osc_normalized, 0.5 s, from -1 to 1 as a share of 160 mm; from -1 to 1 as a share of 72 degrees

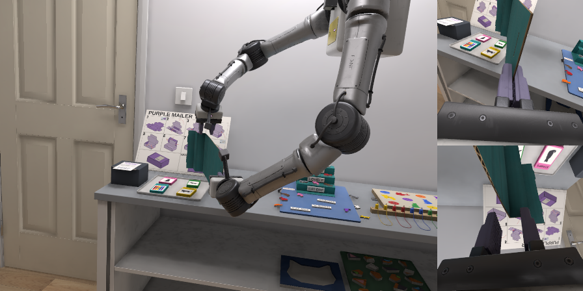R 499 -159 1015, 17 -46 -87, 93 36 0, 30. L 381 173 920, 33 -94 0, -94 -33 0, 1. Base. Camera 232 1318 1250, 14 -97 -19, -99 -16 7

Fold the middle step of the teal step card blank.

[0.000, 0.000, -0.037, 0.000, 0.001, 0.003, 1.00, 0.000, 0.000, 0.000, 0.000, 0.000, 0.000, 1.00, 0.000, 0.000, 0.000]
